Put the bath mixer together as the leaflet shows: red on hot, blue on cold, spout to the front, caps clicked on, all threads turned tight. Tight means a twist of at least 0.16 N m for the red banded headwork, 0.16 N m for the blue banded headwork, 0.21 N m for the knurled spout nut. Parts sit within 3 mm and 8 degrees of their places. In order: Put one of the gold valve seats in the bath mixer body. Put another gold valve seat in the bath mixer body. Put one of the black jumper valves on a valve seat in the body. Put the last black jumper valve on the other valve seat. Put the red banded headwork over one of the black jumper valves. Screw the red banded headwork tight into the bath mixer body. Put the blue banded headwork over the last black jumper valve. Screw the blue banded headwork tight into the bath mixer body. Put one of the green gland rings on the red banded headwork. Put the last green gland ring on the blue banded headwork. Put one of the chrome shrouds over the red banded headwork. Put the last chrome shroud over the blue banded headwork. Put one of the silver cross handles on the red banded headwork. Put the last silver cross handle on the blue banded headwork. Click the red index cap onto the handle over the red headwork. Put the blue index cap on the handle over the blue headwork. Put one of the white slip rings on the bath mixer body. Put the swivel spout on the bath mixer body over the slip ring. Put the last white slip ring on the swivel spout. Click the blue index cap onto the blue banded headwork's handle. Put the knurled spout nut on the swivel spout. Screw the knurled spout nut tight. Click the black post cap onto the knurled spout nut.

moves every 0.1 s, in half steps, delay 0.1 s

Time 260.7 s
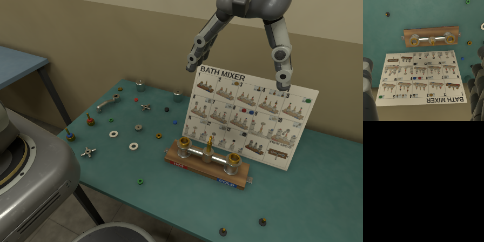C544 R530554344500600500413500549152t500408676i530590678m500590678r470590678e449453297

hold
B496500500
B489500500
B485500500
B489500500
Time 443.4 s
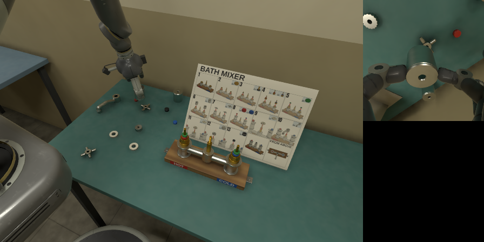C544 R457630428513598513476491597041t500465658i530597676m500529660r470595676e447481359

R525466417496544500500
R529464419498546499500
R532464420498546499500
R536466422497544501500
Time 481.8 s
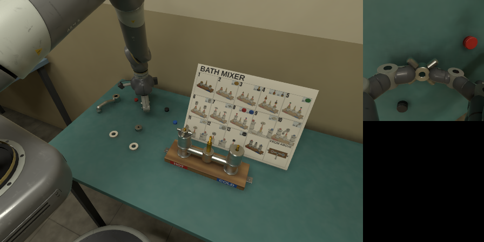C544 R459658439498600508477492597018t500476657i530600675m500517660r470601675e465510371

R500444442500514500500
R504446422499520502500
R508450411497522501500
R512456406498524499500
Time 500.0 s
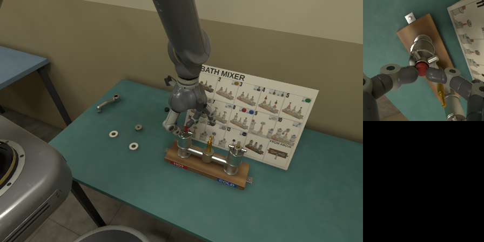C544 R506625369500600499580501560009t500480657i530608670m500513660r470595676e473473326

R500496500
hold
R500496500
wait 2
Rt500505498m500492496
Rt500500499m500499500
Rt500498500m500502500
Rt500497500m500503500
Rt500496500m500505500
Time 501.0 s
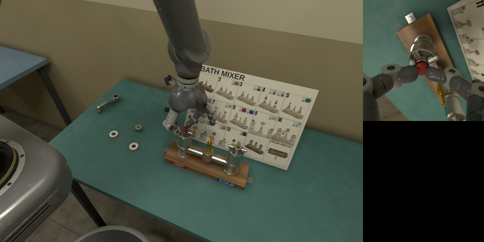C544 R506624369500600499580501560011t500479658i530608670m500514661r470595676e473472326

Rt500493500i500505497m500510500r500508496
Rt500495499i500509493r500517491
Ri500508494m500506499r500522486
Rt500499500i500505496r500519487
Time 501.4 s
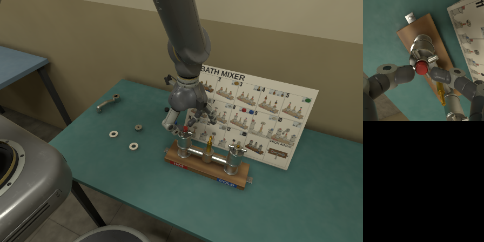C544 R506624369500600499580501560024t500474658i530612668m500521661r470603673e473472326

Ri500512490r500511491
Rr500508493
hold
Ri500505496r500505496
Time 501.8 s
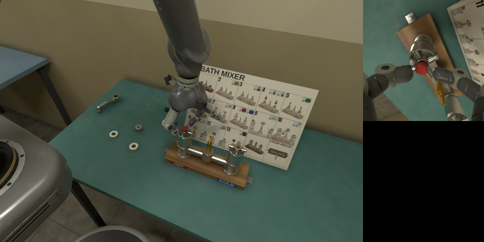C544 R506624369500600499580501560027t500473658i530619662m500524660r470619662e473472326

Ri500504496r500503497
Ri500502498
Rr500505496
Rr500503497
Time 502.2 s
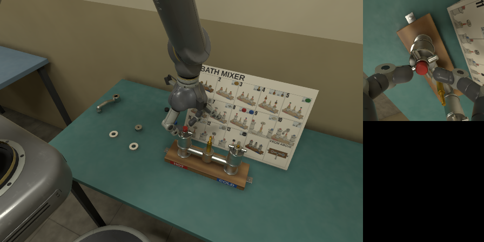C544 R506624369500600499580501560027t500473658i530624657m500524660r470619662e473472326

R500494500
R500484500r500505496
R492478499498498499500r500505496
R478478500499494497500
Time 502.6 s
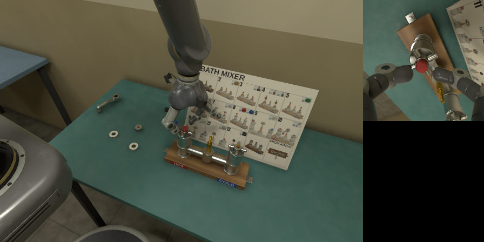C544 R505621369500600499580501560027t500473658i530624657m500524660r470620661e471471325

R459482505499490497500m500501500r500505496
R438488509498486495500
R421500513497480492500
R413514523497474492500
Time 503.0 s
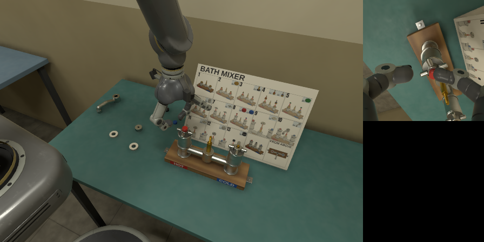C544 R492619371504600498572498569028t500473658i530624657m500525660r470623658e462466327

R414526532499472493500
R421538539499474493500
R437548550499474491500
R456558560499476491500
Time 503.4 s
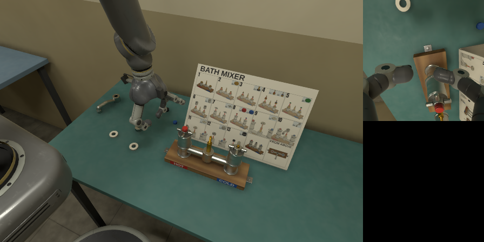C544 R475627380511599498556495583028t500473658i530624657m500525660r470623658e452469341

R481562568499478493500
R505564573500482494500e500560574
R525560573502486494500
R541556570501488496500
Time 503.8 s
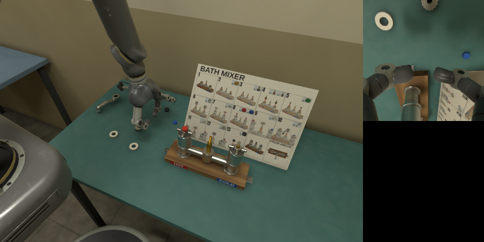C544 R475641396516599499544494590028t500473658i530624657m500525660r470623658e452482358

R555550567501492496500
R566544566503494497500
R566536557
R559528546
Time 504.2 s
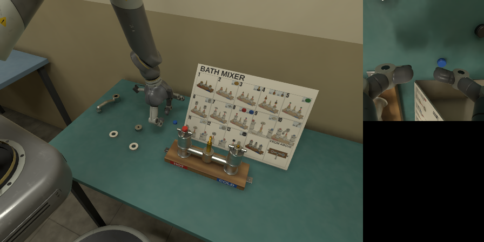C544 R488651410517599500539493592028t500473658i530624657m500525660r470623658e461497365

R546520531
R529516518
R516510509
R506504502
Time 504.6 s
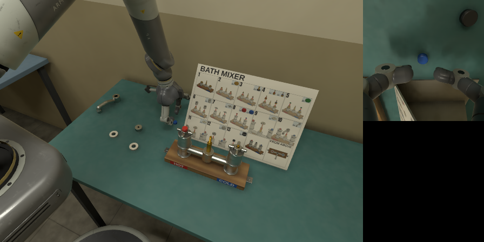C544 R495655415517599501539493592028t500473658i530624657m500525660r470623658e466502366

hold
R500500500500498500500
R500500500
hold
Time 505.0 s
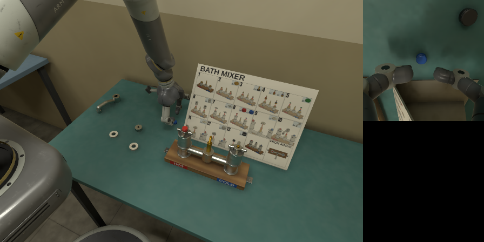C544 R495655415517599501539492592028t500473658i530624657m500525660r470623658e466503366

R500502500
R500510500
R500520500
R502530501
R502530501
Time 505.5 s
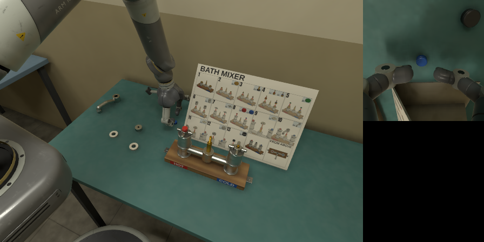C544 R495659415517599501539493592028t500473658i530624657m500525660r470623658e466506368

R500522500
R498512499
R500504500
hold
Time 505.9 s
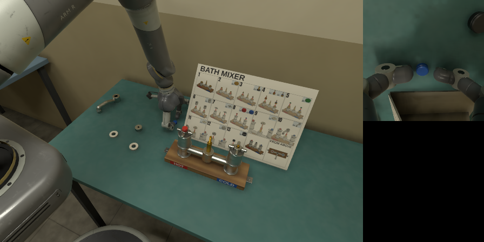C544 R495663415517599501539493592028t500473658i530624657m500525660r470623658e466509369

Rt500505500m500496500
Rm500495500
Rt500505500m500495500
Rt500504500m500495500
Rm500495500
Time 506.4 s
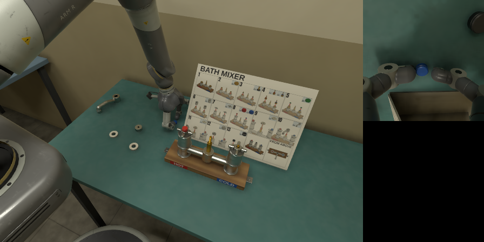C544 R495663415517599501539492592019t500478658i530624657m500520660r470623658e466509369

Rt500503500m500495500
Rt500503500m500495500
Rt500501500m500499500
Rt500501498i500499501m500497498r500501499
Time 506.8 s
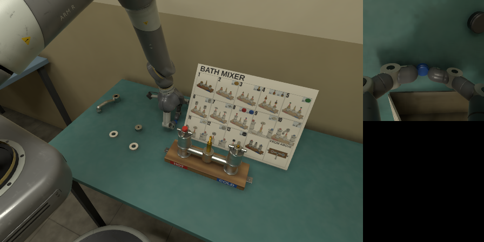C544 R495663415517599501539492592013t500480659i530624657m500516660r470623658e466509369

Rt500502497i500494505m500495497r500498502
Rt500502498i500493506r500496504
Rt500503499i500492506r500495504
Ri500492506m500495498r500494504
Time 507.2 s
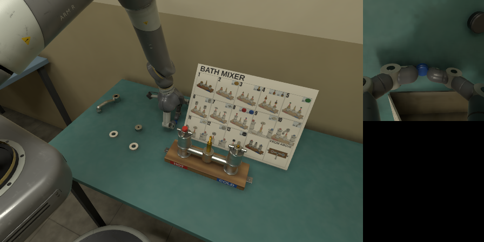C544 R495663415517599501539492592011t500480657i530619662m500515659r470620661e466509369

Rt500504499i500492506m500494498r500494505
Rt500504498i500492505m500493497r500492506
R500500500t500505498i500492505m500492497r500492505
R500496500i500492505r500495504
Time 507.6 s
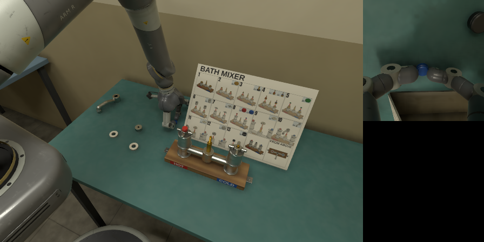C544 R495663415517599501539492592011t500480658i530609669m500515660r470612667e466509369

R500488500i500492505r500499500
R500482500i500492505m500492496r500503498
R499476497
R493462491
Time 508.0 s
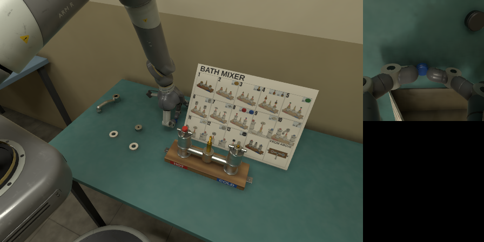C544 R495660415517598501538492592011t500480658i530602673m500515660r470605672e466507368

R485448483500502500500
R470440466
R457436450498504499500
R450440437498504499500
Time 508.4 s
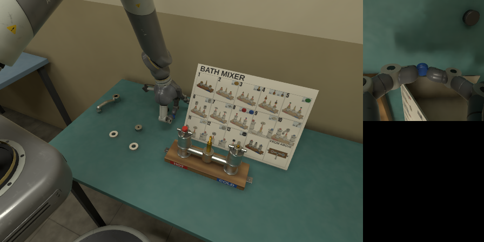C544 R491648409518598501540492591011t500480658i530599675m500515660r470606672e460492362

R446448431497504501500e466432461
R446454424497506501500
R448458421497508501500
R449460419497508501500
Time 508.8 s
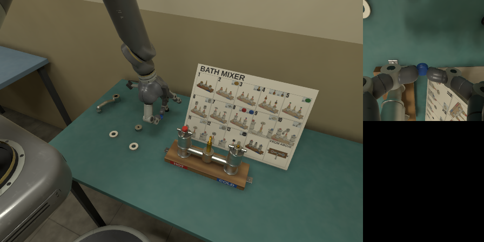C544 R479636393518598500543492590011t500480658i530599675m500515660r470606672e450477353

R454460417497508501500
R464460414497510503500
R471462411497512503500
R487462410497514503500
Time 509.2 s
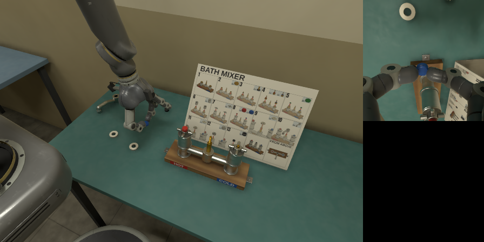C544 R470628377517599499549493587011t500480658i530599675m500514660r470606672e444468345

R504460415495516502500
R527462427495518502500
R550464440497518503500
R574468456497520503500
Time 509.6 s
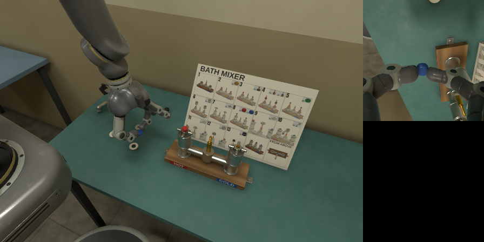C544 R472618357515599495560495580011t500480658i530599675m500514660r470606672e443458326

R590470470495520502500
R598476481496518500500
R601480491497516501500
R602482498497514501500
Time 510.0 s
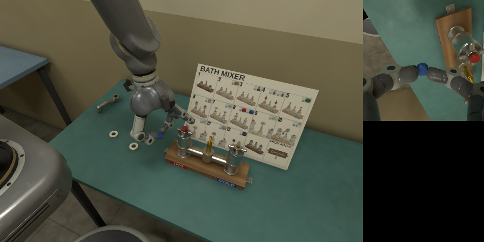C544 R492612350512599491571498570011t500480658i530599675m500514660r470606672e451459320

R602484503497514501500
R603488507498514499500
R602490509498512499500
R602494509500512500500e556532505
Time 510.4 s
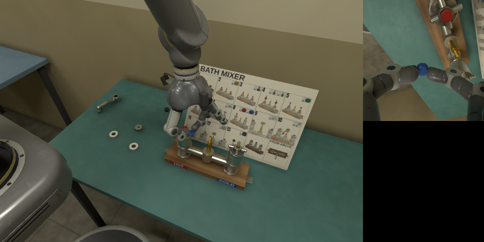C544 R515609351510599488578500562011t500480658i530599675m500514660r470606672e462464322

R602498509500512500500e559536504
R601502506498512499500
R593510505498512499500
R574520500500510500500
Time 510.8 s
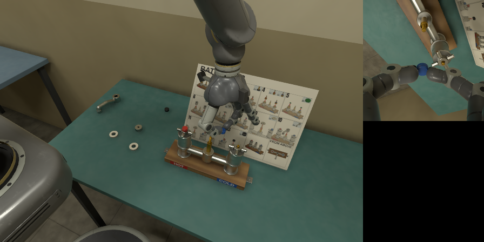C544 R537609353507599486584502554010t500480658i530599675m500514660r470606672e475473324

R552528493500508500500
R528528494501506498500
R509524499
R500514500
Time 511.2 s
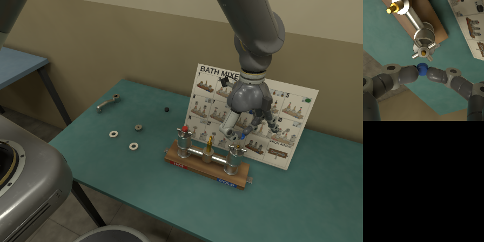C544 R547615352506599485587502549010t500481658i530599675m500514660r470606672e481479325

hold
hold
hold
R500506500501500498500t500506497m500490494
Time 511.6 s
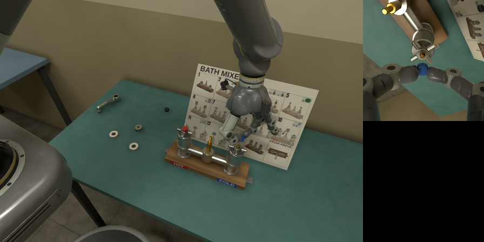C544 R547616352506599486587502550010t500481658i530599675m500514660r470606672e481479325

R498514499503500497500t500508496m500486492
R496522499504500495500t500509496
R498526499505500493500i500499500m500486492
R498524499t500509495r500502498
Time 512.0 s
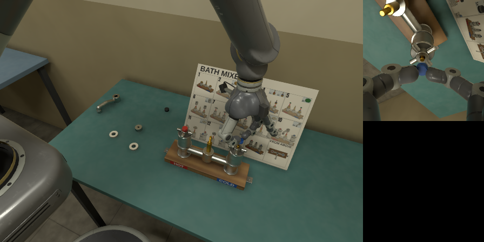C544 R547620352509599488587498550009t500481658i530599675m500513659r470606672e482480326

R498518499503500499500i500499500
R500514500i500498501
R500512500
R501508498
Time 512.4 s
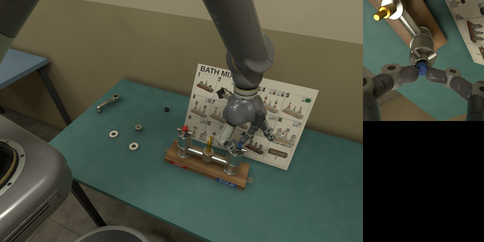C544 R547624352510599489587496550009t500481658i530597676m500513659r470602674e483481326

hold
hold
R500508500
R500512500
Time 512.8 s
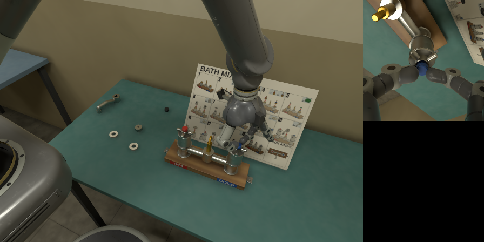C544 R547624352510599489587496550009t500481658i530596676m500514659r470602674e483481326

R500512500
R498514499
R499516497
R499518497
